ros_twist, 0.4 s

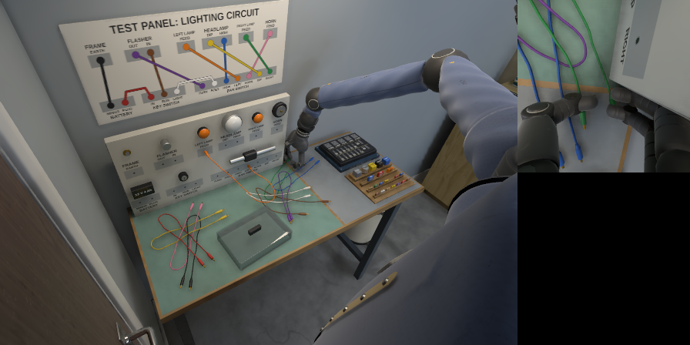R 840 -543 11, 20 10 -98, 98 -6 19, 15, tips 0 -20 159, 15 20 161, -15 15 160. Base. Camera 110 247 912, 57 -47 -68, -62 -79 3

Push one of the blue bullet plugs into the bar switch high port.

twist: {linear: {x: 0.000, y: 0.000, z: 0.000}, angular: {x: 0.00, y: 0.00, z: 0.00}}
gripper: {position: 0.023}
thumb: {thumb_x: 0.000, thumb_y: 0.000, thumb_z: 0.000}
index: {index_x: 0.000, index_y: -0.004, index_z: 0.000}
middle: {middle_x: 0.000, middle_y: 0.003, middle_z: 0.000}
cmd_vel: {linear: {x: 0.000, y: 0.000}, angular: {z: 0.000}}
